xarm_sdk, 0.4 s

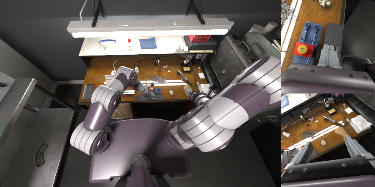R 325 -376 279, 77 -19 -62, -30 -95 -9, 94. L 439 -139 32, 0 -64 -77, -100 1 0, 5. Base. Camera 7 -5 875, 47 -2 -88, -5 -100 0
right.set_servo_cartesian([325.0, -375.6, 278.5, -172.0, -51.6, -23.9])
right.set_gripper_position(850)
left.set_servo_cartesian([438.8, -138.5, 32.4, -179.8, -39.5, -90.7])
left.set_gripper_position(42)
base.move(0.0, 0.0, 0.0)

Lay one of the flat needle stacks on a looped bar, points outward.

right.set_servo_cartesian([324.9, -375.7, 278.4, -172.0, -51.6, -23.8])
left.set_servo_cartesian([458.7, -152.6, 63.6, -179.7, -39.6, -91.7])
left.set_gripper_position(55)
base.move(-0.1, 0.0, 0.0)
